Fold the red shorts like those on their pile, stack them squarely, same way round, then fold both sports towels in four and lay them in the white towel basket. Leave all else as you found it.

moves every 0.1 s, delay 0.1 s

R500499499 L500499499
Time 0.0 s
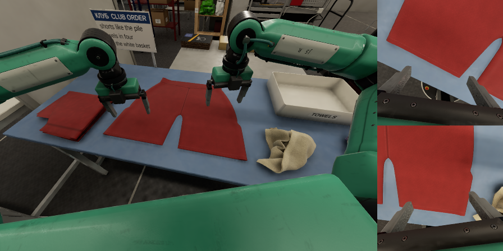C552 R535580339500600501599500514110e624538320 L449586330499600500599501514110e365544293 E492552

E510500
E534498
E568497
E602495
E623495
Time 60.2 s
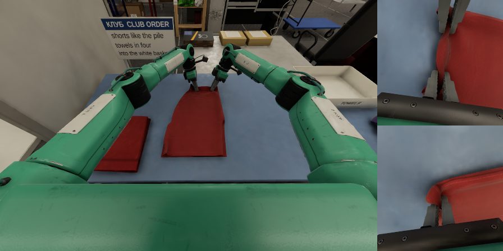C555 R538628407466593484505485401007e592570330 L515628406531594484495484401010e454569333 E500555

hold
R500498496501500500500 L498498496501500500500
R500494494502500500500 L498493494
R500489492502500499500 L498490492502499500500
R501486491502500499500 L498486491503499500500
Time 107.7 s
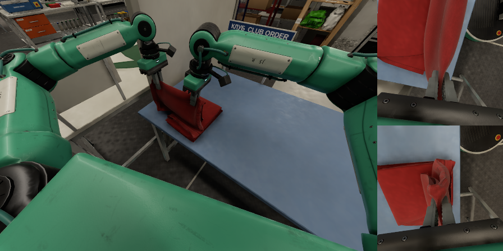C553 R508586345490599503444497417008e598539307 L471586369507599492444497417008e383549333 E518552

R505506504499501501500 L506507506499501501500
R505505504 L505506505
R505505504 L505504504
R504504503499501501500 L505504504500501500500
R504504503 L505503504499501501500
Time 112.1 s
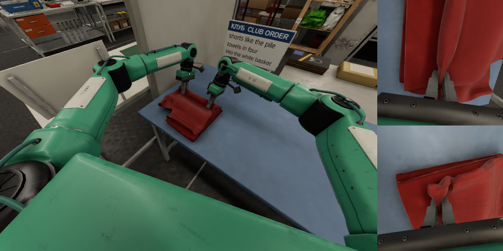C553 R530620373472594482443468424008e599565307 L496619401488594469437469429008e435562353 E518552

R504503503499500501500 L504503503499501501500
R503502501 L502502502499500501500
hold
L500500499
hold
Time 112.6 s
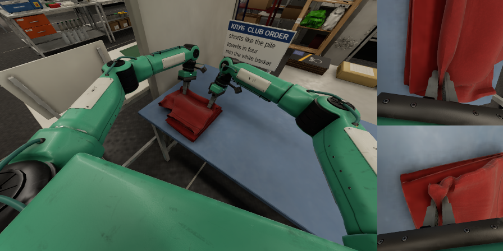C553 R531621375470593480443466425008e598566308 L497621403486593467438466430009e440562353 E518552

hold
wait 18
R502499501 L502499500
R504498503 L503498502
R504497504 L504498503
R504497503 L504498503
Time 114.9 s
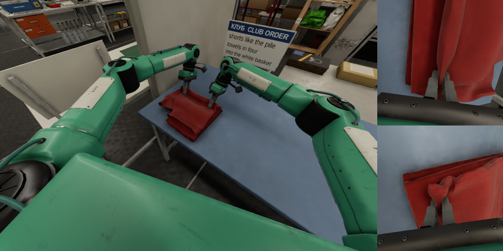C553 R532621376470593480443466425008e597566308 L498620404486593467438466430009e441562353 E518552

R503498503500499499500 L504498502
R504499503500499499504 L504499503500500499510
R503499503501500499500 L503499503501500498503
R504499503503501498511 L504499503503500498515
R504499503504501497500 L504499503504499498500e502496500
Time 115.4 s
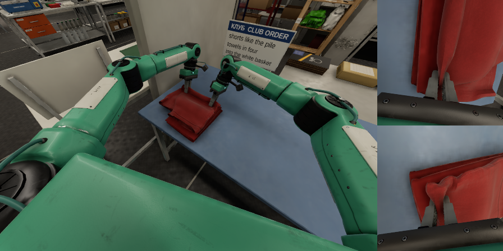C553 R534620378472594480443467425022e596565308 L500620406487594468437467429009e444562353 E518552

R504499503504500497512 L504499503504499497527
R504499503503500497500 L503499503504500497500
R503499503503500497512 L503500503504500497516
R503499503504501497500 L503499503504499497500
R504499503504501498512 L503499503503499497512
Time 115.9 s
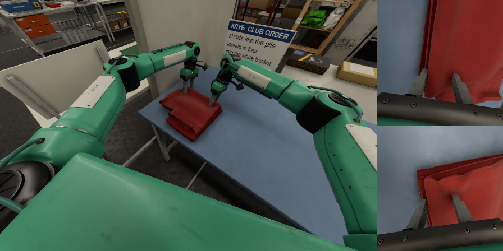C553 R536620380477596487441475423048e596563308 L501620408492596475437476427048e442561353 E518552

R505499503503501498500 L504499503503500497500
R504500503503500497506 L505499503504500497506
R504500504503500497500 L504499504504500498500
R504499504503500498500 L504499504503499498500
R505498505503500498500 L505498504502499498500
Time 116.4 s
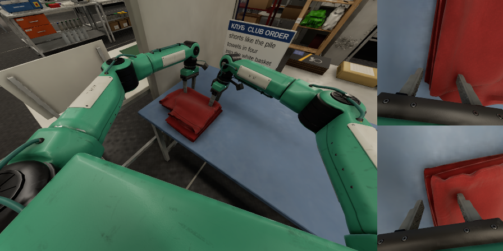C553 R538620383481598492439482423066e597562308 L503620411497598480436483425066e440561353 E518552

R505498505503501498500 L505498504502500498500
L503498503502500499500
R502499500
hold
hold
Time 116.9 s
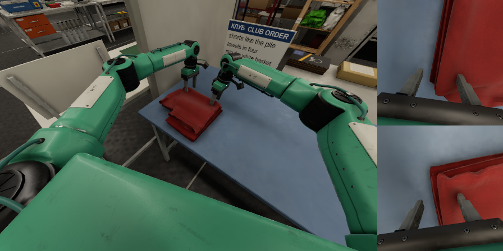C553 R539620385483599495438486423066e597561308 L505620413499598483436486424066e441561353 E518552

R500499498
hold
L500498498
hold
hold
L500499498
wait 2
R501493499501499500500 L499493498501500499500
R501486498502499499500 L499487498
R501479497502500499500 L499480498502499499500
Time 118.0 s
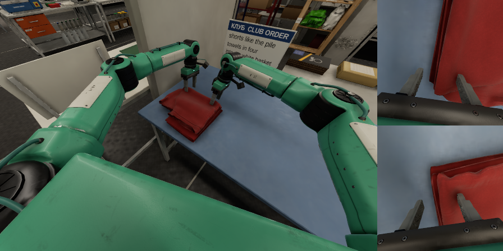C553 R539619385484599496439487422066e597561308 L505618412500599483436487424066e440560353 E518552

R501475495503500498500 L499477498502499499500
R503472494503500498500 L497473497503499498500
R503471490503500498500 L496471495503500497500
R505470486504501497500 L494470493503500497500
R507471481504501497500 L493470491503500497500
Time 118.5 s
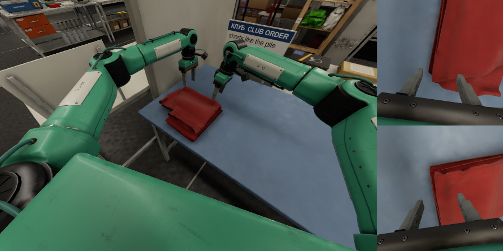C553 R540605382487599501438493422066e601553306 L503606411503599488436493423066e434556353 E518552

R508475480503500497500 L492473490504499497500e481487498
R508480480502500498500 L492479491503499498500
R507485483502500499500 L494484492502500498500
R506491486501500499500 L495489493501500499500
R503494493 L497492496
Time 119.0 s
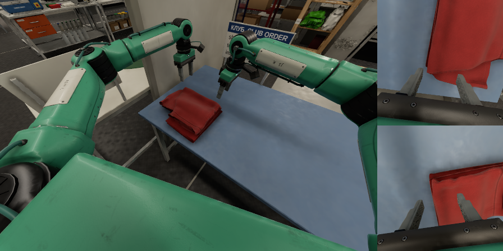C553 R544596373491599507438500422066e611547302 L499597408508599493437500422066e424552351 E518552

hold
hold
R501499498
R501499498
R500499498500500500492 L500499497500500500492
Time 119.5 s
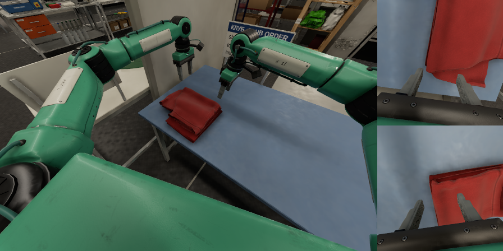C553 R544595372492599507438500422066e612546301 L499595407508599493437500422066e422551351 E518552

R497501495 L499501493500500499500
R493503491501500501492 L497503489500500499493
R490505489 L496504485500500499500
R488505487501500501492 L496504483499500499492
R485508485501500501500 L495507480499499499500
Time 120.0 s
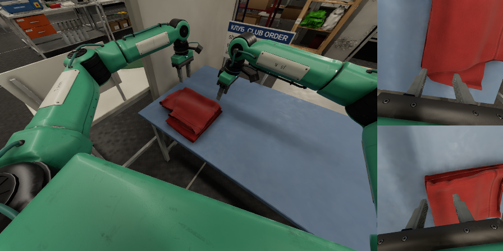C553 R541597369491599508438500422042e613547300 L497597403509599493437501422043e418553350 E518552

R484510484501500502492 L494510477499499498492
R481513483502500502500 L493512474498500498500
R479515482502500502492 L493514472498500498492
R478517482502500502500 L494517471498499498500e480509492
R479518483501499502492 L494518472498499498492
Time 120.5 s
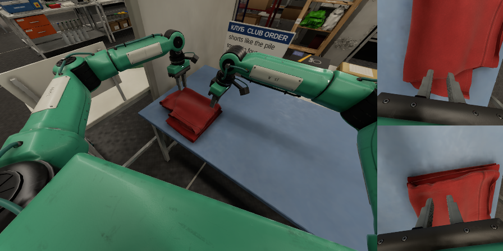C553 R531604361488599510438501422026e613550301 L494604390513599491438500422026e408557347 E518552

R480518486501499503500 L494518474498500498500
R481519488502500503500 L495519475498500498500
R483519490 L497519478499500498500
R485517491502500502500 L499517481499500498500
R488515493 L500515484
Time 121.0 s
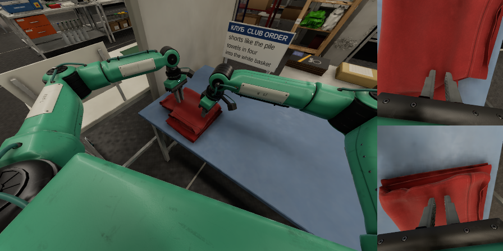C553 R521614355484598513438500421018e611557302 L491614378517598488438501421018e399563343 E518552

R491514495501500502497 L501514486499500499497
R493512496501500502500 L501512489
R494509497 L501510491
R496505497501500501500 L501505494
R499501498 L501501497499500500500
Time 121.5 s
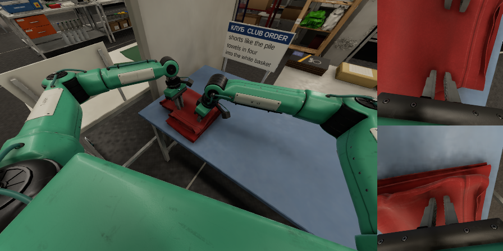C553 R516621353481597515438500422015e609561303 L491621372518598487438501421015e396566341 E518552

hold
L501499499
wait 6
R500500499 L501500498
hold
R500501499
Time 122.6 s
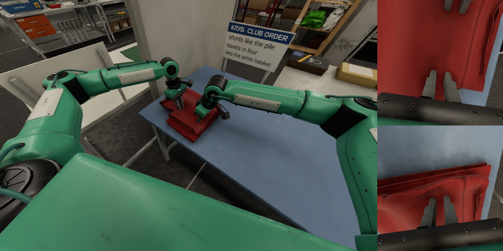C553 R516621353481597515438500421015e609562303 L492621372518597486438500421015e396567341 E518552

L501500499
R500501499 L501501499
hold
L500501498
R500500499
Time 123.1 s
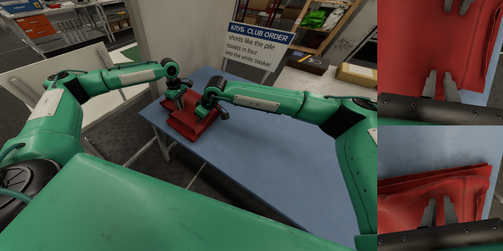C553 R516622353481597515438500421015e609562303 L492622372518597486438500421016e396567341 E518552

hold
L501500499
R501500499
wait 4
R499499498 L500499498
R498500497 L499500496
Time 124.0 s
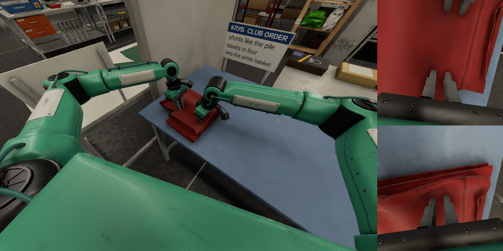C553 R516623353481597515438500421015e609563303 L492622372518597486438500421016e396567341 E518552

R497500496 L498500495
R497500495 L497500495
R498500495 L497499495
R498501495 L498500495
R497501495 L498500495
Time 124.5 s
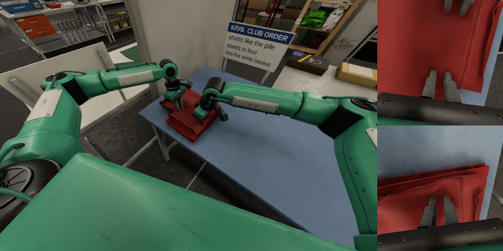C553 R515623352481597515438500421015e608563303 L490623371518597486438500421015e395567340 E518552

R497500495 L498500495
R497500495 L497500495
R498500495 L497500495
R498500496
hold
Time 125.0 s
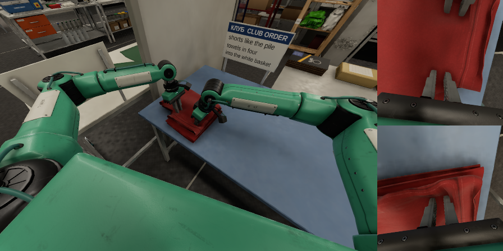C553 R513623350481597515438500421015e608563304 L489623369518597486438500421016e393567339 E518552

hold
hold
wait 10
R501497499500500500504 L500497498500500500504
R501495499500500500507 L500495498500500500507
R500493498 L500493499
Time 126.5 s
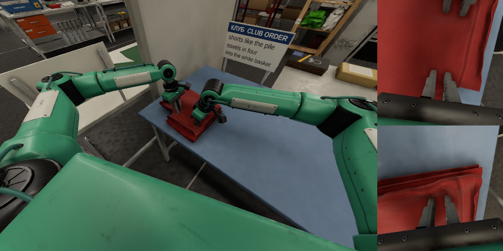C553 R513623349481597515438500421022e607563304 L489622368518597486438500421016e392567339 E518552

R501492498500500500503 L500492499500500500510
R501491499 L500491499
R501490499500500500504 L500490499500500500503
R501489498 L500489500
R502488498500499500503 L500488499501500501503
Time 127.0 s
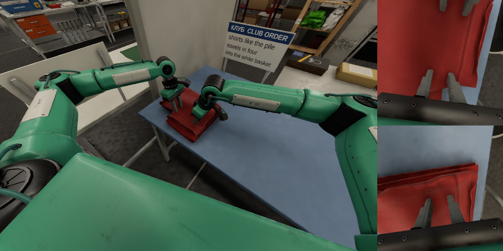C553 R513618349481597515438500421029e608561304 L489618368518597486438500421029e392566339 E518552

R502486498 L501486499
R503485497499499500503 L502485498500498501503
R508482495499495499500 L502482496500494501500
R515479491499490498503 L504479493501490502503
R525474486498487497500 L507474487502488503500
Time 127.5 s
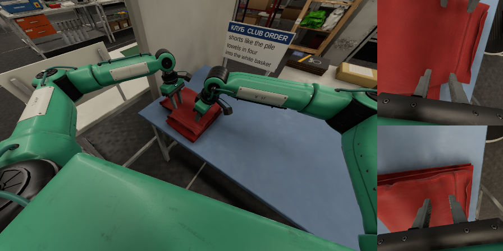C553 R516611348482597513442500418038e609557303 L489611368517598488443500418038e393563339 E518552

R534471482498486496503 L510471482502486503504
R541472479498485496500 L510471480501485503500e505485504
R543474478498484496503 L507473480501485503503e506484504
R540478479498483497500 L503478482501484503500
R535482480499483497503 L499482485500483503503
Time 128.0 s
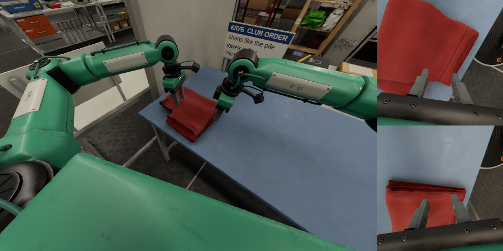C553 R534597339486599506466500406044e622549295 L492597359514599495466500406044e394556341 E518552

R532485481500482497500 L496485487499482503500
R532485481500482497504 L495486486499482502503
R532486481500482497500e520493479 L495487486499482502500
R532487482501481498503e522494476 L495486487499482503503
R531488482501481498500 L496487488499482503500
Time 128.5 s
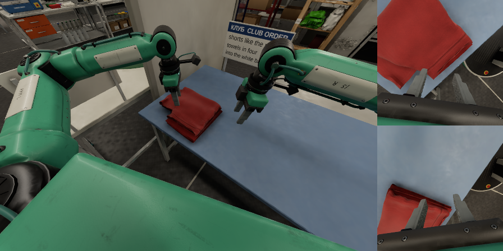C553 R551589329490599501498501400054e635546283 L490589353511599498498499400054e393552340 E518552

R529489482500482498503 L496489488500482502503
R527490483500483497500 L494490488500483502500
R526491483501483497503 L493491489499483502503
R524491484501484498500 L494492490499484502500
R522493485500485498500 L494493491499485502500
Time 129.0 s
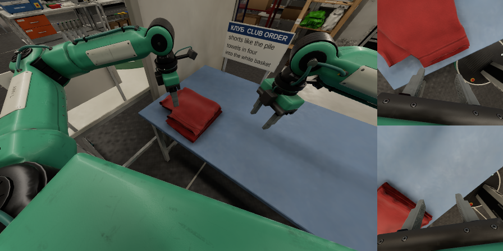C552 R566584320493600500530502405060e644545271 L487585347507600500530498405059e392548339 E518552

R520494486500486498500 L494494492499486502500
R519495487500487498500 L493494493499486502500
R516495488500488499500 L494495493500487501500e497492497
R515496489500488499500 L494496493500489501500e497493497
R513497489501489498500 L494497494499490501500
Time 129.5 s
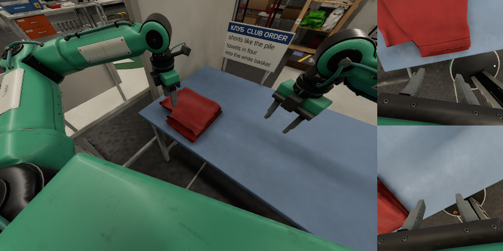C552 R575582314496600499553501415060e650545262 L484582344504600501553499415059e390545338 E518552

R512498490501490498500 L494497495499490501500
R510498491500491499500 L495498496500491501500
R509498492500492499500e504497490 L495498496500492501500
R508498493500493499500e504498491 L495499496500493501500
R507498493500493499500 L495499496500493501500
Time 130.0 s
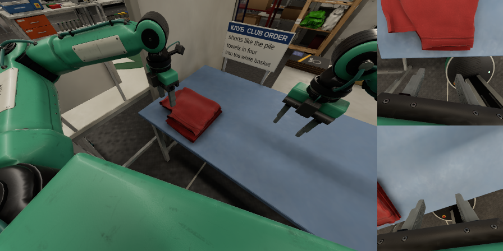C552 R581581310499600500566500425060e653545255 L481581342502600501566499425059e389543337 E518552

R507499494500494499500 L495499497499493501500
R507499494501494499500 L496499497499494501500
hold
L499499498
hold
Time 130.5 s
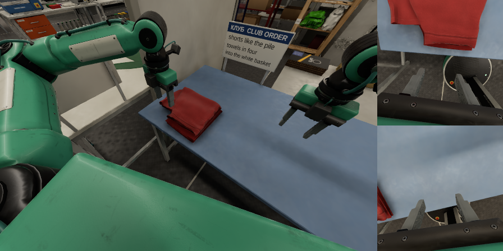C552 R584580308500600500573500432060e655545252 L480580341500600500573500432059e388543336 E518552

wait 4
R499500499
hold
hold
hold
R500499499 B500498500
B499493498
B498485494
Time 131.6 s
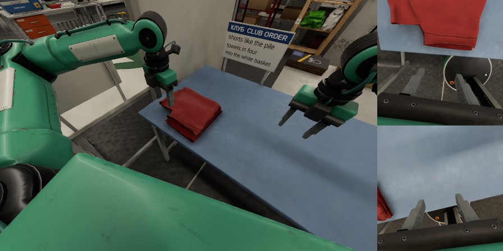C552 R584580308500600500573500431060e655545252 L480581341500600500573500431059e388543336 E518552

B497477491
B497468488
B496461485
B494454482
B493449480
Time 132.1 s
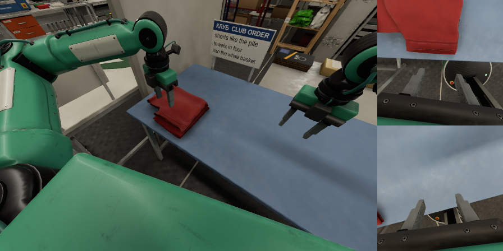C553 R584580307500600500573500431060e653545253 L480581341500600500573500431059e385543336 E518552

B492443478
B492438476
B491433475
B491430473
B491428472
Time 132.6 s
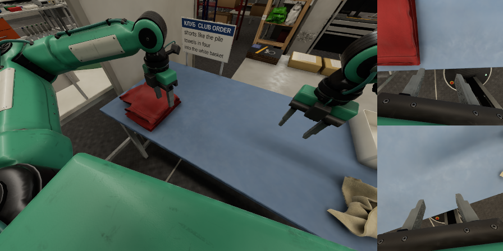C553 R584580307500600500573500431060e651545254 L479581341500600500573500431059e383543336 E518552

B491427472
B490426472
B490427472
B490429472
B491430473
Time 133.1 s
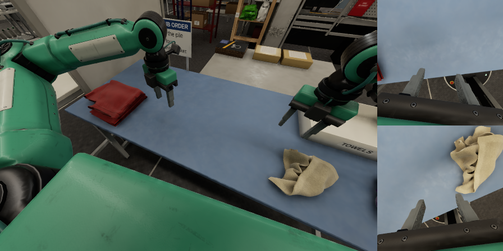C552 R584580307500600500573500431060e650545255 L479580341500600500573500431059e382543336 E518552

B491435475
B492439476
B493443478
B494449480
B494455483
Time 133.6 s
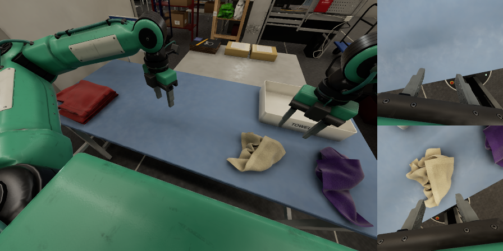C552 R584580308500600500573500431060e652545254 L479580341500600500573500431059e384543337 E518552

B495463486
B496470489
B497477491
B499485494
hold
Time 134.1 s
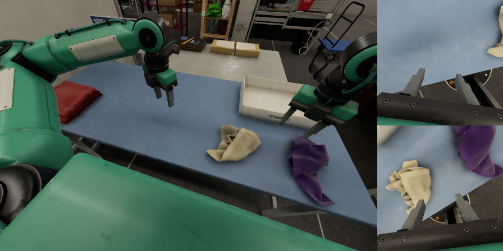C552 R584581308500600500573500431060e653545253 L479580341500600500573500431059e386543336 E518552

hold
hold
hold
hold
hold
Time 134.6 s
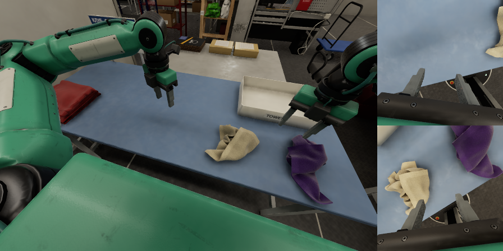C552 R584580308500600500573500431060e655545252 L479581341500600500573500431059e388543336 E518552

hold
hold
E499500
E484500
E455500
E420500
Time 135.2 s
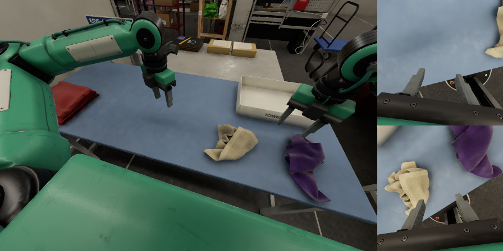C552 R582580310500600500575500434060e654545256 L476580340500600500575500433059e385543333 E516552

E393500
E383500
E393500
E422500
hold
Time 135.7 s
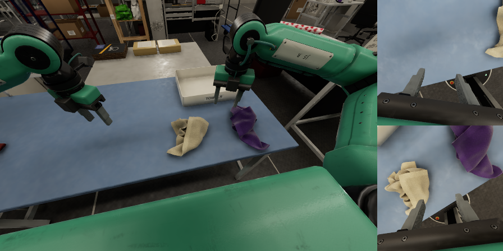C552 R531580340500600500598500480060e620545330 L424580313500600500598500480059e349543260 E486552

hold
hold
hold
hold
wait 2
R498501500 L504501499500503500500
